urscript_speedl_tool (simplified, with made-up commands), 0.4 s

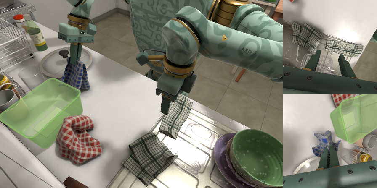R -233 380 496, -25 90 -36, -53 -43 -73, 3. L 87 368 297, 0 100 0, 51 1 86, 50. Base. Camera 810, 2 75 66, 100 -2 0

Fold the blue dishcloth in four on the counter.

right: speedl(in_tool([-0.002, -0.129, 0.026, 0.16, 0.00, 0.00]), a=5)
right: rq_move(243)
left: speedl(in_tool([0.000, 0.000, 0.000, 0.00, 0.00, 0.00]), a=5)
left: rq_move(139)
set_base([0.000, 0.000, 0.000])
